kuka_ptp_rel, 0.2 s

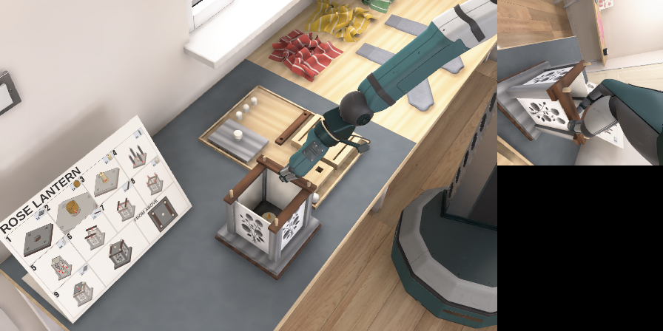R joints 55 70 61 3 -47, 487 -641 194, -19 -50 -84, 94 -33 -2, 9, tips 16 29 124, 15 63 125, 7 44 69. Torso joints 780. Base. Camera 1278 -473 1197, -60 -20 -77, -31 95 -1

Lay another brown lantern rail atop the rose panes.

GRIP(11.0)
SET_thumb({thumb_x -0.7, thumb_y -5.1, thumb_z 0.5})
SET_index({index_x -0.2, index_y 6.0, index_z 1.1})
